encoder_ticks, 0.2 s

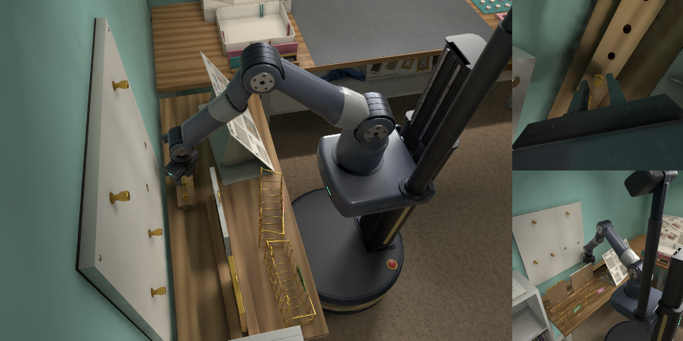R joints 8 63 69 -9 40 -136, 624 -101 73, 12 -12 -98, -71 -71 0, 32. Torso joints 514. Base. Camera 525 662 1136, -12 -57 -81, -98 20 0
2137,2766,2832,1943,2507,497,32,514,0,0,2048

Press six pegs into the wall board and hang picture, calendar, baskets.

2136,2794,2823,1939,2487,504,32,514,0,0,2048
